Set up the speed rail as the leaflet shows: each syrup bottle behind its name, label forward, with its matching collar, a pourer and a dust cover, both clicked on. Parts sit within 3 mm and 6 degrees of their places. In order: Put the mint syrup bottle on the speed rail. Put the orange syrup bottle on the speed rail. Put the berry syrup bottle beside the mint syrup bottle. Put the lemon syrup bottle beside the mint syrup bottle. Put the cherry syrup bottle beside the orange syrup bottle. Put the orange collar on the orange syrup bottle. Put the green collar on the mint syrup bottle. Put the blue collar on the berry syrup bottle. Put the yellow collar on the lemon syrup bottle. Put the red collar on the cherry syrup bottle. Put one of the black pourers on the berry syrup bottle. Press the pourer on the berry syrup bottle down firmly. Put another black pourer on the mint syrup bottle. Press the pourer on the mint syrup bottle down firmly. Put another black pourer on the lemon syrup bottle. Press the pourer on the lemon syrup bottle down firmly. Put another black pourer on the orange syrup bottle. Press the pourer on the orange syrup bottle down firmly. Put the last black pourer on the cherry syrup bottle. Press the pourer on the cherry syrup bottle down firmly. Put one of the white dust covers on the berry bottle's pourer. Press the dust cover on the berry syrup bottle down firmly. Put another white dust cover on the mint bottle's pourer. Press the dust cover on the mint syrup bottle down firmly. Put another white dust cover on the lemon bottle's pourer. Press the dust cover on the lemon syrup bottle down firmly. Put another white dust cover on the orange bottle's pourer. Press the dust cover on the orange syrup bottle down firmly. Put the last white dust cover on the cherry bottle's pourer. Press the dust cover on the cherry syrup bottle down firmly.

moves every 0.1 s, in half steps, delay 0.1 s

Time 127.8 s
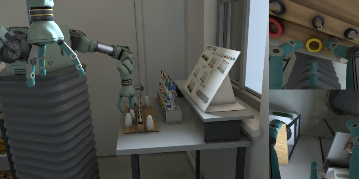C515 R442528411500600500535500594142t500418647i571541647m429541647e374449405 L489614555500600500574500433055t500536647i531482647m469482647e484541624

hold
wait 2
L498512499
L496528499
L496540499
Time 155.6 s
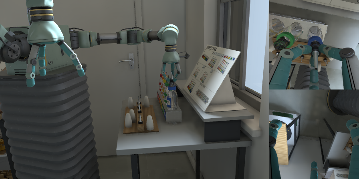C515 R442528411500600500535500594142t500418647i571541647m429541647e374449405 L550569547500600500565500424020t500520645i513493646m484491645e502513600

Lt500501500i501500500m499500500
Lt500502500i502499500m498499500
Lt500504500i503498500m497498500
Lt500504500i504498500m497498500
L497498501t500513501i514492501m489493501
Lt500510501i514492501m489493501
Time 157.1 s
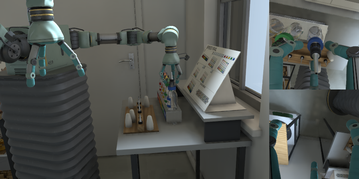C515 R442528411500600500535500594142t500418647i571541647m429541647e374449405 L550573547500600500565500424054t500535646i530482647m470482647e502515599

L497564501
L497558501e500544487
L497550501
L497542501
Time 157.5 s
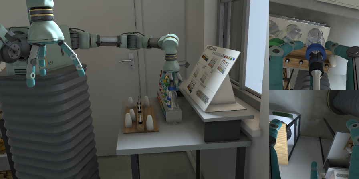C515 R442528411500600500535500594142t500418647i571541647m429541647e374449405 L550583547500600500565500424054t500535646i530482647m470482647e501521599

L497532503
L497532503
hold
hold
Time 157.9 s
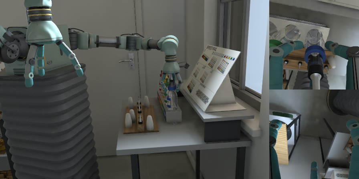C515 R441528410500600500535500594142t500418647i571541647m429541647e374449405 L550583547501600499565498424054t500535646i530482647m470482647e501522598

hold
hold
L496514507
L496496507
L496462507
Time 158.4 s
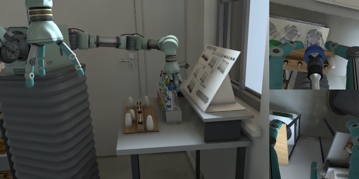C515 R441528410500600500535500594142t500418647i571541647m429541647e374449405 L550583547501600499565499424054t500535646i530482647m470482647e501522599

L495424503
L490380499
L480354496t500496500i496502500m503502500
L466360487500502500500t500495500i496503500m504503500
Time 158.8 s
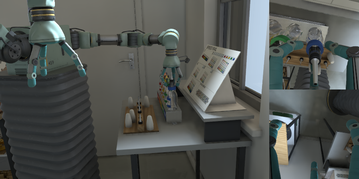C515 R442528411500600500535500594142t500418647i571541647m429541647e374449405 L550569547500600500565500424052t500534646i530483647m470483647e502513600

L453382478t500495500i496503500m504503500
L434430463t500495500i496503500m504503500
L418478454500504500500t500495500i495502500m504502500
L404530445t500499499i497501499m502501499
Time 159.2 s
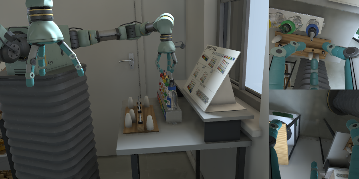C515 R442528411500600500535500594142t500418647i571541647m429541647e374449405 L541555542501600500564499423039t500527646i524486647m475486647e502505600

L395566442499504502500t500495499i493504498m507504498e504560489
L393592441499504502500t500498500i498501500m502501500e504578482
L395606442499504502500t500495499i494504498m506503498e502590473
L401612444500506500500t500502501i502499501m498499501
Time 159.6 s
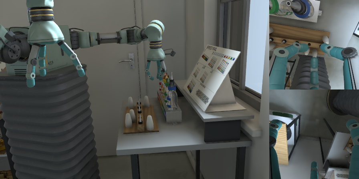C515 R442528411500600500535500594142t500418647i571541647m429541647e374449405 L526567533500600500562500421030t500524646i520489646m480488645e502515599

L404618447t500502501m498499501
L409618449
L416612453499504502500
L428598462
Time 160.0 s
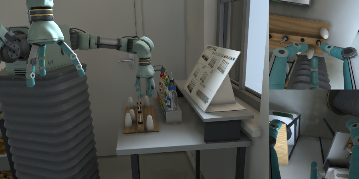C515 R442528410500600500535500594142t500418647i571541647m429541647e374449405 L511586524500600500560500420034t500525647i522488646m478487646e501529594

L442586470498504499500
L460570480
L478554491
L491532497
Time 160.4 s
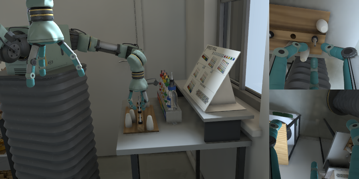C515 R442528410500600500535500594142t500418647i571541647m429541647e374449405 L504598520500600500559500419034t500525647i522488646m478487646e500537591

L496516501
hold
hold
hold
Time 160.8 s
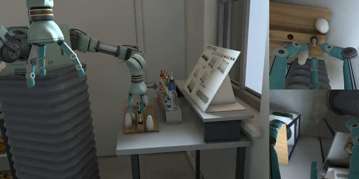C515 R442528410500600500535500594142t500418647i571541647m429541647e374449405 L504601520500600500559500419034t500525647i522488646m478487646e499539590

L499514502
L501534503
L501558503
L499572502
L499570504
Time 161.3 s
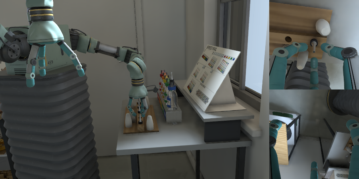C515 R442528410500600500535500594142t500418647i571541647m429541647e374449405 L504608520500600500559500419034t500525647i522488646m478487646e498543590

L497558503500500500500t500496500i497502500m503502500
L499536502t500495500i496502500m504502500
Lt500495500i496502500m504502500
Lt500495500i496502500m504502500
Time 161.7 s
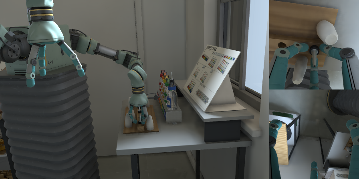C515 R442528410500600500535500594142t500418647i571541647m429541647e374449405 L504616520500600500559500419026t500521647i519489646m481489646e496547590

Lt500495500i496502500m504502500
Lt500495500i496502500m504502500
Lt500495500i496503500m504502500
Lt500497498i497502498m503502498
Lt500494496i491505495m508505495
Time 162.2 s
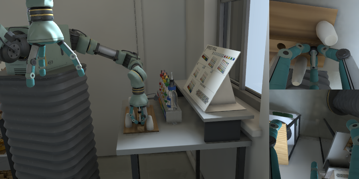C515 R442528410500600500535500594142t500418647i571541647m429541647e374449405 L504615520500600500559500419019t500516647i516491647m484491647e496547589

Lt500490494i487508492m513508492
L497496503i487508493m513508493
L497482501i487507493
L499460504
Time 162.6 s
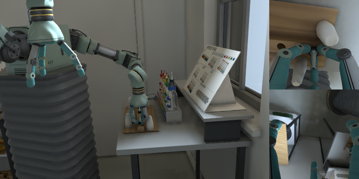C515 R442528410500600500535500594142t500418647i571541647m429541647e374449405 L504615520500600500559500419017t500516646i515492646m485491646e496547590

L501428504
L507400511
L521376526
L540366545e519420538
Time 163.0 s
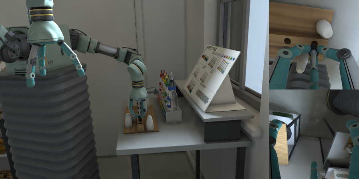C515 R442528410500600500535500594142t500418647i571541647m429541647e374449405 L505603521500600500559500419017t500516646i515491646m485491646e499539591

L559366564
L570374580
L580384590
L586390596
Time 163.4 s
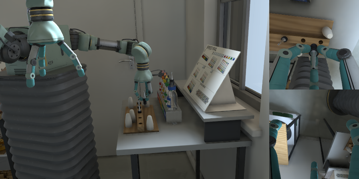C515 R442528410500600500535500594142t500418647i571541647m429541647e374449405 L515583532500600500559500419017t500516646i515491646m485491646e500526601

L589396599
L593400600
L594406603
L594410603
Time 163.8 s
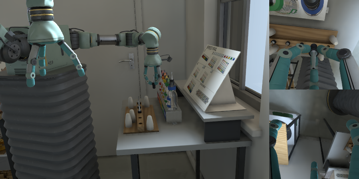C515 R442528411500600500535500594142t500418647i571541647m429541647e374449405 L530568547500600500559500419017t500516646i515491646m485491646e498514610

L592418602
L588430597
L575454586
L560480568
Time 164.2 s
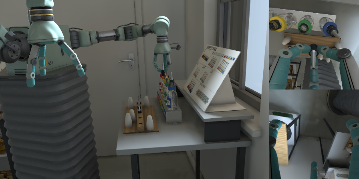C515 R442528411500600500535500594142t500418647i571541647m429541647e374449405 L545556564500600499559500419017t500516646i515491646m485491646e496505614

L538508544
L521524526
L507524511
hold
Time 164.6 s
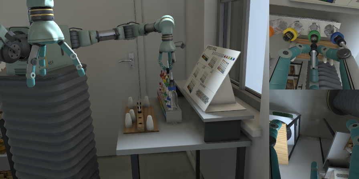C515 R442528411500600500535500594142t500418647i571541647m429541647e374449405 L549559568500600500559500419017t500516646i515491646m485491646e496506615

hold
hold
hold
L494512498
L495528496
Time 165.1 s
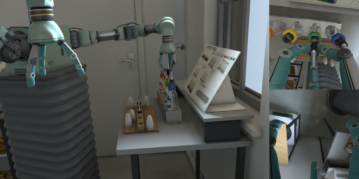C515 R442528411500600500535500594142t500418647i571541647m429541647e374449405 L549559568500600500559500419017t500516646i515491646m485491646e496506615

L493538496
L495540496
L496540499
L497542501
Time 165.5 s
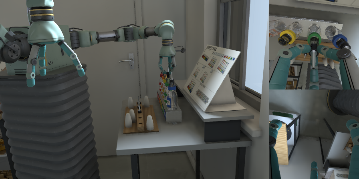C515 R442528411500600500535500594142t500418647i571541647m429541647e374449405 L549565567500600500559500419017t500516646i515491646m485491646e496510615

L497532501
hold
hold
hold
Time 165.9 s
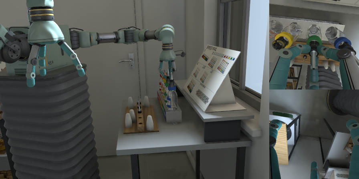C515 R442528411500600500535500594142t500418647i571541647m429541647e374449405 L549569567500600500559500419017t500516646i515491646m485491646e496512615

hold
L497504501
Lt500495498i494504497m507503497
Lt500500501i499500500m500500501
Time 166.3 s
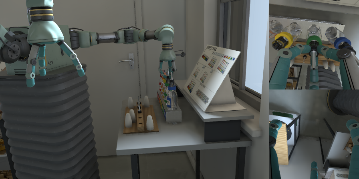C515 R442528411500600500535500594142t500418647i571541647m429541647e374449405 L549569567500600500559499419018t500516646i515491646m485491646e496512615

Lt500502500i501499500m499499500
Lt500503500i502499500m497499500
Lt500503499i503498499m497498499
Lt500509500i507496500m493496500
Lt500515501i513492501m487493501
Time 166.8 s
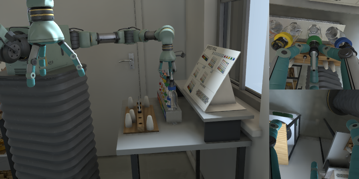C515 R442528411500600500535500594142t500418647i571541647m429541647e374449405 L549570567500600500559500419025t500520646i518490645m482490646e496512615

hold
Lt500508500
Lm497498500
hold
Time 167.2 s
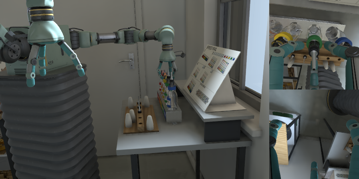C515 R442528411500600500535500594142t500418647i571541647m429541647e374449405 L549570567500600500559500419053t500535647i530483647m470483647e496512615

hold
L498506499
L497518501
L497538501
L497556501
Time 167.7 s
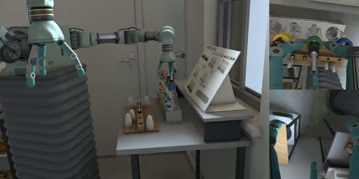C515 R442528411500600500535500594142t500418647i571541647m429541647e374449405 L549573567500600500559500419054t500535646i530482647m470483647e496514615

L498564499
L498562499
L498552499
L497544501
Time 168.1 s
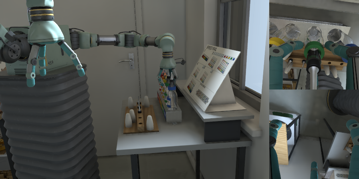C515 R442528411500600500535500594142t500418647i571541647m429541647e374449405 L549582567500600500559500419054t500535646i530482647m470483647e496519614

L496534501
L495534503
hold
hold
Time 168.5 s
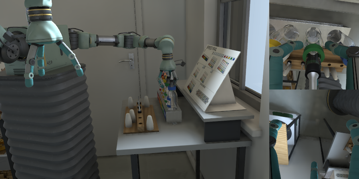C515 R441528410500600500535500594142t500418647i571541647m429541647e374449405 L549583567501600499559498419054t500535646i530482647m470483647e496520614

hold
hold
L494514506
L494492506e500500500
L494456504e502482501
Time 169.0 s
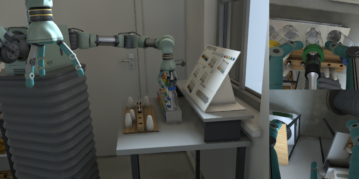C515 R441528410500600500535500594142t500418647i571541647m429541647e374449405 L549583567501600499559498419054t500535646i530482647m470483647e496520614

L492416504t500496500i496502500m504502500
L481384500t500495500i496503500
L461376496t500495500i496503500m505502500
L434412491t500495500i496503500m505503500
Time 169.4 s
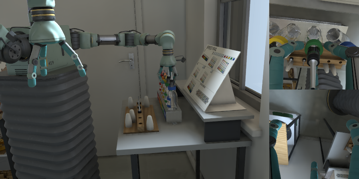C515 R442528411500600500535500594142t500418647i571541647m429541647e374449405 L548572567500600500559500419046t500531646i527484647m473484647e496513616

L413458484t500495500i496502500m504503500
L395516480t500497500i496502499m504503499
L383560478i498501500m502501500
L377592478t500497499i495503498m505503498
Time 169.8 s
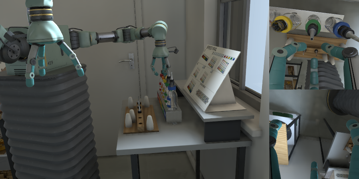C515 R442528411500600500535500594142t500418647i571541647m429541647e374449405 L535566565501600500559500419036t500526646i523487646m478487646e492513622

L375610477t500500501i500499500m500499500
L380614479t500500501i500500501m499499500
L389614480t500501500m498499501
L406604484
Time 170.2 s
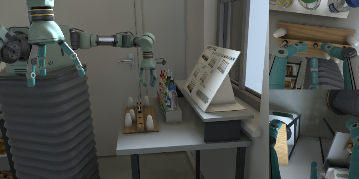C515 R442528411500600500535500594142t500418647i571541647m429541647e374449405 L517582561501600500559500419034t500525647i522487647m479487646e489523626

L425592486
L449576489
L470558494
L485536499
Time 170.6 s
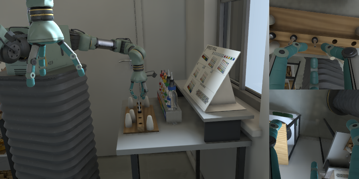C515 R442528411500600500535500594142t500418647i571541647m429541647e374449405 L505597559500600500559500419035t500526646i522487647m478487647e487531626

L493518502
hold
hold
hold
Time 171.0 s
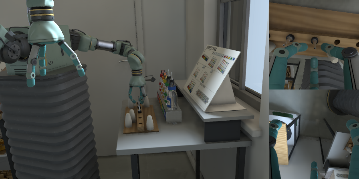C515 R442528411500600500535500594142t500418647i571541647m429541647e374449405 L504601559500600500559500419035t500526646i522487647m478487647e486532626

hold
L498514499
L497532497
L497558497
L497572497
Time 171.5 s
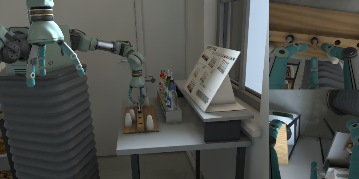C515 R442528411500600500535500594142t500418647i571541647m429541647e374449405 L504604559500600500559500419035t500526646i522487647m478487647e486534626

L498570499
L498558499t500497500i495503499m503502500
L497534501t500496500m504502500
L497518501t500496500i495503500m504502500
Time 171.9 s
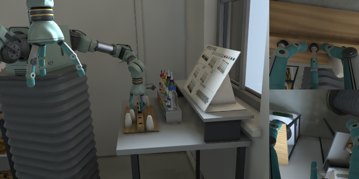C515 R442528411500600500535500594142t500418647i571541647m429541647e374449405 L504614558500600500559500419031t500524646i520489647m479488647e485539624

Lt500496500i496502500m504502500
Lt500496500i496502500m504502500
Lt500496500i496503500m504503500
Lt500496500i496503500m504503500
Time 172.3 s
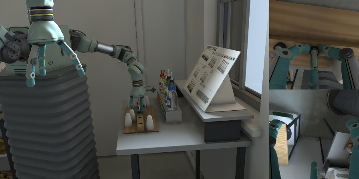C515 R442528411500600500535500594142t500418647i571541647m429541647e374449405 L504616558500600500559500419021t500519646i515491647m484491647e485539624

Lt500499500i498502499m503502499
L498500499t500495498i493504496m508505496
Lt500491495i488507493m513507492
L498496499t500490495i487507493m514508492
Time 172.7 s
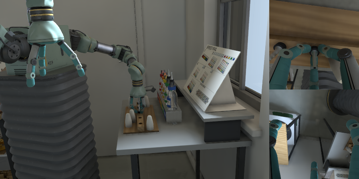C515 R442528411500600500535500594142t500418647i571541647m429541647e374449405 L504616558500600500559500419018t500518646i514492646m485491647e485540624

L500482500i487507493
L499462502m514509492
L501430503
L506402506
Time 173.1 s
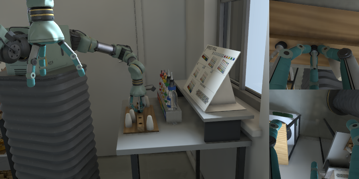C515 R442528411500600500535500594142t500418647i571541647m429541647e374449405 L504612558500600500559500419017t500517646i514492646m485491646e486537625

L522378518
L541366530500502500500
L563366544
L582372557500504500500
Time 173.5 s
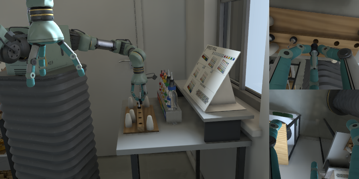C515 R442528411500600500535500594142t500418647i571541647m429541647e374449405 L510592562501600500558499419017t500517646i514492646m485491646e486527628

L594382565499504502500
L603390572500506500500
L606396573500506500500
L608400576500506500500
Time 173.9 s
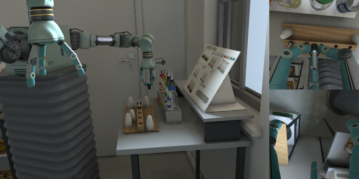C515 R442528411500600500535500594142t500418647i571541647m429541647e374449405 L525575572500600500556500417017t500517646i514492646m485491646e486516631

L606406573500506500500
L601414569
L589428561501504498500
L577444553501504498500
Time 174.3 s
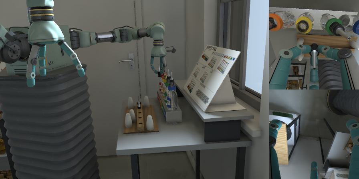C515 R442528411500600500535500594142t500418647i571541647m429541647e374449405 L542562583500600499554499416017t500517646i514492646m485491646e488509629

L554472539
L534496526
L515506513
L504506506
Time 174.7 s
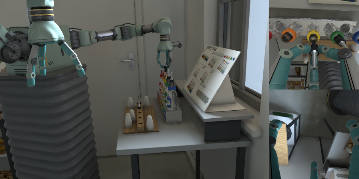C515 R442528411500600500535500594142t500418647i571541647m429541647e374449405 L549559588500600499553500415017t500517646i514492646m485491646e489507626

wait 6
L496498499
hold
hold
L498496499
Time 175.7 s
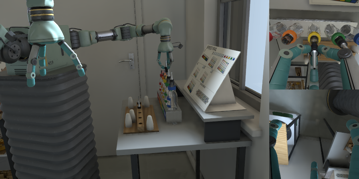C515 R442528411500600500535500594142t500418647i571541647m429541647e374449405 L549559588500600499553499415017t500517646i514492646m485491646e489507626

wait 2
L500510500
L502524501
L502534501
L502538501
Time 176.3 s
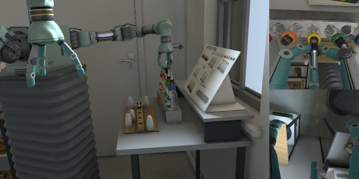C515 R442528411500600500535500594142t500418647i571541647m429541647e374449405 L550562588500600499553500415017t500517646i514492646m485491646e490508626

L499540502
L497540501
L497530501
hold
